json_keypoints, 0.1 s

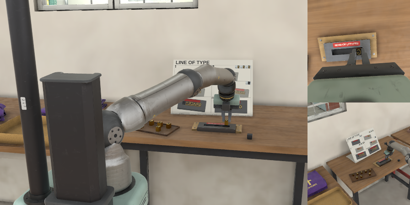R 787 -294 57, 34 0 -94, 0 -100 0, 15. Base. Camera -883 -385 608, 93 24 -27, 24 -97 -3
{"arm": {"points": [745.6, -293.9, 169.6, 786.8, -276.5, 56.9, 786.8, -311.4, 56.9]}, "base": [0.0, 0.0, 0.000]}

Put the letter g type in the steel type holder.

{"arm": {"points": [745.7, -295.5, 167.7, 786.9, -285.6, 54.9, 786.9, -305.6, 54.9]}, "base": [0.2, 0.0, 0.000]}
